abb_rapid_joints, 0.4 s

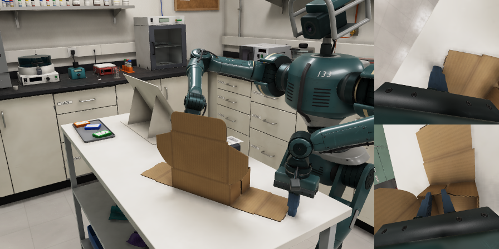R joints 108 37 -122 95 -94 50 -47, 565 -167 75, 38 12 -92, -87 -28 -40, 24. L joints 99 45 -118 107 -89 66 -102, 438 201 12, 1 -3 -100, 32 -95 3, 0. Torso joints 377. Base. Camera 1144 684 555, -55 -77 -32, -81 59 -3
T_ROB_R: MoveAbsJ [107.6,37.0,-121.7,95.4,-93.9,50.0,-46.8], vmax, fine, tool0;
T_ROB_R: g_MoveTo 23.6;
T_ROB_L: MoveAbsJ [99.4,45.4,-117.6,106.7,-89.0,66.4,-101.9], vmax, fine, tool0;
T_ROB_L: g_MoveTo 0.0;
Set_torso [377.5];
Set_base [0.0,0.0,0.0];

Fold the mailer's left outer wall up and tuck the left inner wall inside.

T_ROB_R: MoveAbsJ [107.0,36.7,-122.0,94.8,-93.2,50.3,-47.4], vmax, fine, tool0;
T_ROB_R: g_MoveTo 24.7;
T_ROB_L: MoveAbsJ [99.1,43.6,-116.8,105.7,-88.4,66.4,-101.2], vmax, fine, tool0;
Set_base [-0.1,0.0,0.0];
